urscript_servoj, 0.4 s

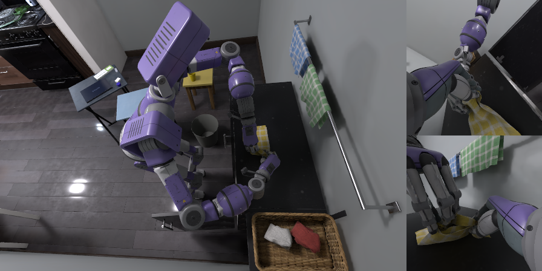R joints 52 48 -41 91 127 -32 -42, 521 -105 844, 0 77 -64, 82 37 45, 0, tips 15 39 125, 26 47 125, 4 49 126, -12 47 121. L joints 112 26 -102 109 73 -32 -5, 441 -102 888, 19 -15 -97, 1 99 -15, 0, tips 13 -39 125, 25 -49 125, 4 -50 125, -13 -47 122. Torso joints 403. Base. Camera 349 -537 1750, -14 52 -84, 99 3 -15
servoj([0.9132, 0.8338, -0.7228, 1.5859, 2.2229, -0.5595, -0.7296]) # right
rq_move(255) # right
set_thumb([0.015, 0.039, 0.125]) # right
set_index([0.026, 0.047, 0.125]) # right
set_middle([0.004, 0.049, 0.126]) # right
set_ring([-0.012, 0.047, 0.121]) # right
servoj([1.9629, 0.4616, -1.7778, 1.8944, 1.2753, -0.5515, -0.0929]) # left
rq_move(255) # left
set_thumb([0.013, -0.039, 0.125]) # left
set_index([0.025, -0.049, 0.125]) # left
set_middle([0.004, -0.050, 0.125]) # left
set_ring([-0.013, -0.047, 0.122]) # left
set_torso([0.403])
set_base([0.000, 0.000, 0.0000])

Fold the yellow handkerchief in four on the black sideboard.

servoj([0.9505, 0.8304, -0.7314, 1.5850, 2.1905, -0.6025, -0.7581]) # right
set_thumb([0.017, 0.062, 0.116]) # right
set_index([0.020, 0.036, 0.120]) # right
set_middle([0.005, 0.041, 0.122]) # right
servoj([1.9646, 0.4703, -1.7782, 1.9050, 1.2621, -0.5551, -0.0872]) # left
set_thumb([0.017, -0.064, 0.115]) # left
set_index([0.020, -0.036, 0.120]) # left
set_middle([0.005, -0.042, 0.121]) # left
set_ring([-0.013, -0.048, 0.122]) # left
set_base([0.000, 0.000, 0.0001])
